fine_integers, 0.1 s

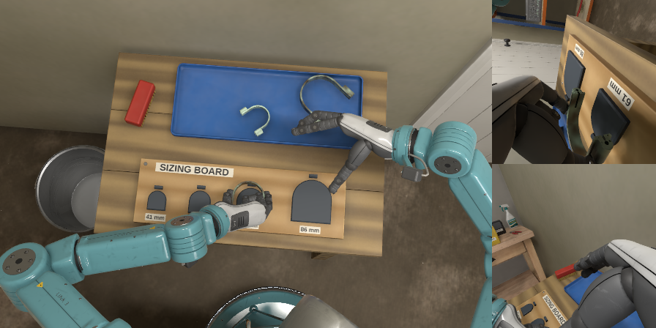R 449 -7 262, -46 68 -57, 81 58 5, 96, tips 15 -12 123, 21 106 124, 4 106 125. L 409 111 55, 62 3 -78, -5 100 0, 39, tips 15 -11 124, 15 -86 126, 6 -45 62. Base. Camera 213 87 1221, 22 3 -98, 9 -100 -1
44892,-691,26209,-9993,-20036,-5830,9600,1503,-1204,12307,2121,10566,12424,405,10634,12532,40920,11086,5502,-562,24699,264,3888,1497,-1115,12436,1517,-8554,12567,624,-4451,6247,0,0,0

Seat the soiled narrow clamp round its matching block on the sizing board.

44897,-670,26196,-9997,-20040,-5829,9600,1500,-1198,12309,2123,10560,12426,403,10630,12534,40018,10726,4187,-541,24721,262,2368,1628,-3354,12122,1674,-6379,12342,624,-4453,6238,12,-23,-1
